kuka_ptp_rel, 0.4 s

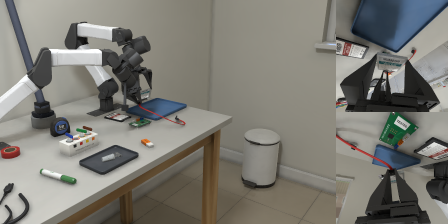R joints 62 55 39 48 63 -56, 303 265 94, -16 70 -70, -82 -49 -31, 13. L joints -16 -38 133 63 80 -75, 241 363 118, 41 -7 -91, 81 49 33, 69. Camera 1287 -784 547, -59 74 -33, 79 62 0

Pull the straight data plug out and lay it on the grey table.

R: PTP_REL {A1 -0.02, A2 0.01, A3 -0.03, A4 0.37, A5 0.92, A6 0.06}
R: GRIP(2.7)
L: PTP_REL {A1 0.04, A2 -0.01, A3 0.01, A4 0.04, A5 0.66, A6 0.05}
L: GRIP(58.9)
